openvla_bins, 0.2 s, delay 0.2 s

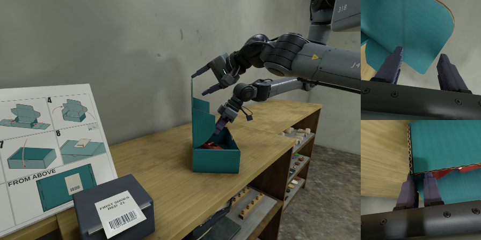R 163 49 834, -52 81 26, -5 28 -96, 15. L 72 -127 632, -68 28 68, -54 -82 -20, 60. Base. Camera 349, -1 -96 -28

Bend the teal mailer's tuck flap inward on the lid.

128 128 128 128 128 128 26 132 130 128 127 128 130 54 128 128 128
